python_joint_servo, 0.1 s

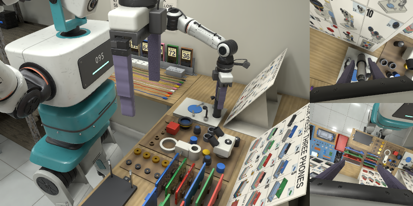R joints 157 35 -125 89 -39 103 -137, 383 -217 1256, 0 0 -100, 0 100 0, 128. L joints 98 54 -110 85 96 -77 -132, 510 355 892, 0 0 -100, 32 -95 0, 52. Torso joints 369. Base. Camera 551 -603 1503, -29 78 -55, 94 33 -2
right.servo_j([2.741, 0.608, -2.176, 1.551, -0.689, 1.799, -2.392])
right.gripper.move(0.128)
left.servo_j([1.715, 0.948, -1.919, 1.489, 1.676, -1.351, -2.306])
left.gripper.move(0.052)
torso.move(0.369)
base.move(0.000, 0.000, 0.000)

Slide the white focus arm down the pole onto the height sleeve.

left.servo_j([1.718, 0.950, -1.917, 1.490, 1.677, -1.355, -2.307])
